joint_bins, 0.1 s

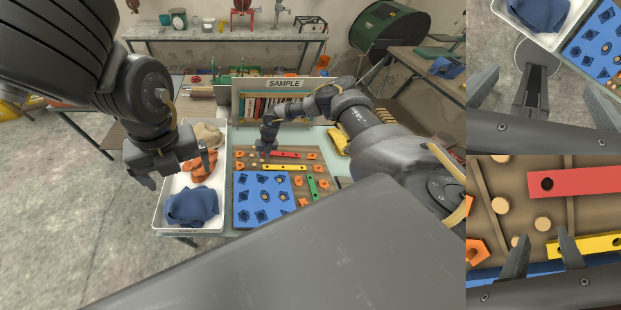R joints 79 38 -124 76 -49 0 -31, 529 -381 71, 0 0 -100, -31 -95 0, 35. L joints 125 4 -87 128 -70 30 -139, 316 19 480, 0 0 -100, 0 -100 0, 110. Torso joints 902. Camera 117 -28 788, 54 -22 -81, -38 -93 0

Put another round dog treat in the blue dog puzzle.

126 127 128 126 130 128 127 82 128 128 128 128 128 128 128 255 128
